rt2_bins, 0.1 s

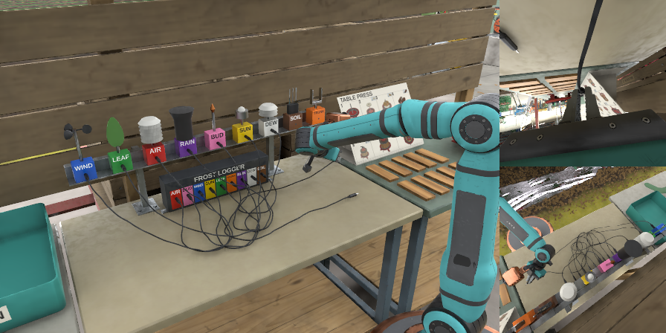R 648 -73 116, 18 -80 -58, 97 23 0, 10. Camera -346 925 768, 76 -47 -44, -54 -84 -4

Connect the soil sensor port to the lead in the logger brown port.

0 125 131 140 128 127 142 254
